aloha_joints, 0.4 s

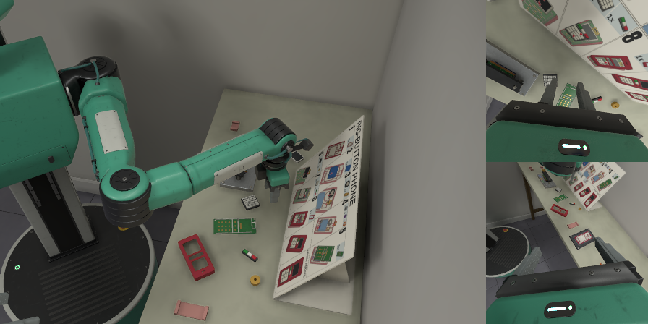R joints 68 28 -39 94 -74 89 -64, 593 -57 297, -12 79 -61, 83 42 37, 110. L joints 94 -10 95 109 88 86 -20, 436 563 97, -1 -1 -100, 98 -21 0, 39. Torso joints 554. Base. Camera 1100 133 1126, -58 30 -76, 46 89 0
[1.637, -0.183, 1.652, 1.903, 1.527, 1.494, -0.353, 0.36, 1.194, 0.493, -0.678, 1.638, -1.293, 1.559, -1.122, 1.00, 0.554, 0.000, 0.000, 0.000]

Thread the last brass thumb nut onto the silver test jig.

[1.626, -0.273, 1.653, 1.724, 1.529, 1.504, 0.009, 0.36, 1.194, 0.494, -0.678, 1.639, -1.292, 1.559, -1.122, 1.00, 0.554, 0.000, 0.000, -0.001]
